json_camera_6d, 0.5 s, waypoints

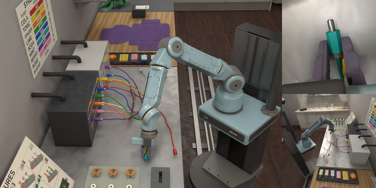R 31 281 1518, -3 98 19, -99 -5 12, 17. Base. Camera 1128, -3 -81 -58
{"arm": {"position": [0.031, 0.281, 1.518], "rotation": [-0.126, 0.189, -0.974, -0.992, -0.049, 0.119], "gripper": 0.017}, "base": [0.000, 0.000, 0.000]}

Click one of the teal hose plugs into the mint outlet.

{"arm": {"position": [0.030, 0.264, 1.505], "rotation": [-0.126, 0.184, -0.975, -0.992, -0.052, 0.118], "gripper": 0.000}, "base": [0.000, 0.000, 0.000]}
